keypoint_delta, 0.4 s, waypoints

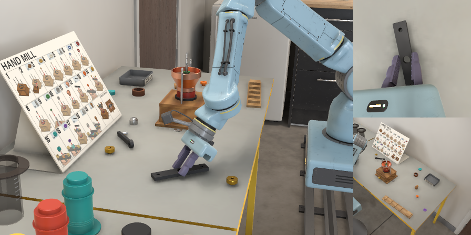R 14 532 1097, -53 81 -24, -41 0 91, 25. Base. Camera 1312, 1 35 94, 100 -2 0

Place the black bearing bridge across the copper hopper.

R504445538470500574505499534 B500500500
